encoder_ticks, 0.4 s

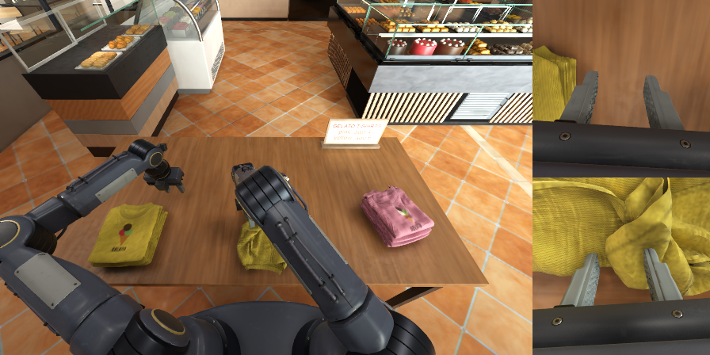R joints -45 82 -36 65 25 63 91, 488 63 842, -20 -6 -98, -94 -27 21, 42. L joints 56 63 77 88 -86 78 29, 549 343 957, 20 0 -98, 0 -100 0, 44. Torso joints 582. Base. Head 0 49. Camera 52 3 1593, 66 0 -75, 0 -100 0
1539,2981,1643,2782,2332,2766,3080,42,2687,2770,2919,3054,1068,2936,2376,44,582,0,0,2048,2048,2602

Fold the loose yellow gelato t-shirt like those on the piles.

1543,2988,1644,2775,2333,2769,3083,42,2687,2770,2919,3055,1068,2936,2376,43,582,0,0,2048,2050,2602
